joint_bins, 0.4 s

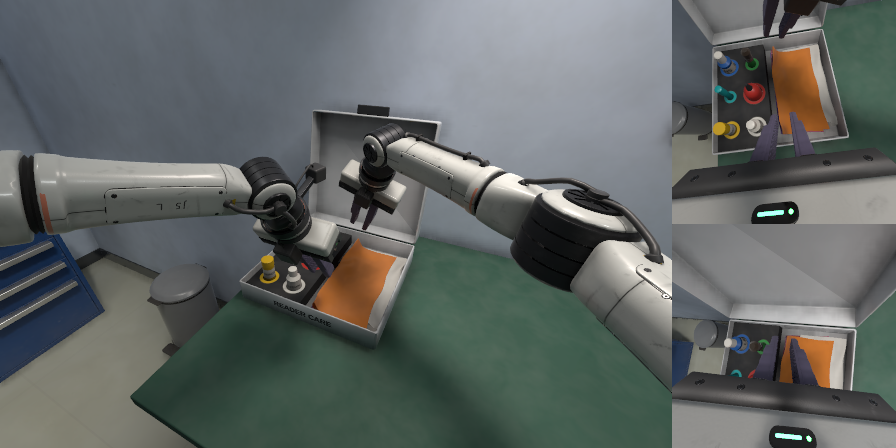R joints 89 12 -83 36 73 -66 -115, 764 -183 119, 48 1 -88, -55 -77 -31, 22. L joints 106 7 -112 75 -86 50 35, 606 -63 120, 40 -29 -87, -58 -81 0, 22. Torso joints 311. Base. Head -10 32. Camera 158 -16 502, 84 -15 -53, -17 -99 0

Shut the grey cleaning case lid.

128 133 128 136 127 128 130 45 129 128 128 129 127 128 129 44 128 128 128 128 128 128
